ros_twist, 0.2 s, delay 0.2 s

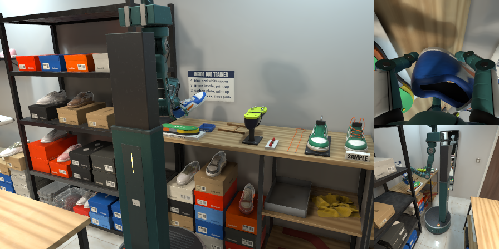R 474 112 109, 61 -10 -78, 62 -54 56, 86, tips 0 -50 152, 44 26 153, -45 26 152. Base. Camera -1141 -853 559, 84 47 -27, 48 -87 -3

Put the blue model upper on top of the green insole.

twist: {linear: {x: -0.124, y: 0.039, z: -0.004}, angular: {x: 0.52, y: 0.57, z: -0.87}}
gripper: {position: 0.071}
thumb: {thumb_x: 0.000, thumb_y: 0.000, thumb_z: 0.000}
index: {index_x: 0.000, index_y: 0.000, index_z: 0.000}
middle: {middle_x: 0.000, middle_y: 0.000, middle_z: -0.005}
cmd_vel: {linear: {x: 0.000, y: 0.000}, angular: {z: 0.00}}
